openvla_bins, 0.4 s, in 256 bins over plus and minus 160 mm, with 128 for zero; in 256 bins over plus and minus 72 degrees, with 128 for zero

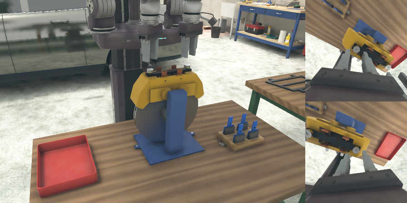R -10 -169 907, -1 89 45, -59 36 -72, 38. L 144 -194 964, -1 89 45, -73 30 -62, 38. Base. Camera 1377, 1 -89 -46

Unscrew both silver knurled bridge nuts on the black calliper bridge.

128 130 129 128 128 128 104 128 130 128 128 128 128 102 128 128 128
